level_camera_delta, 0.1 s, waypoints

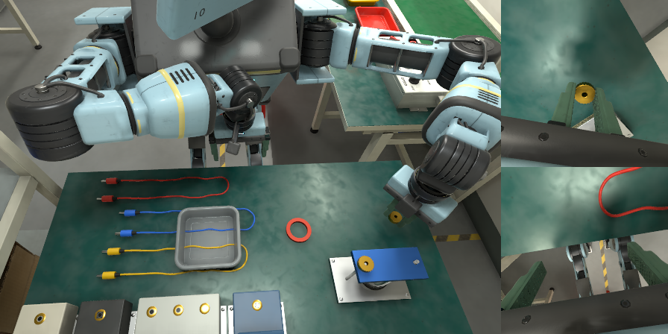R -13 596 436, 1 100 0, -99 1 -11, 110. L 333 586 263, -1 100 -1, 65 0 -76, 24. Base. Camera 644, 2 83 55, 100 -2 0

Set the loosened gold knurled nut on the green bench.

R500500500500500501500 L502534508499572500476 B500500500
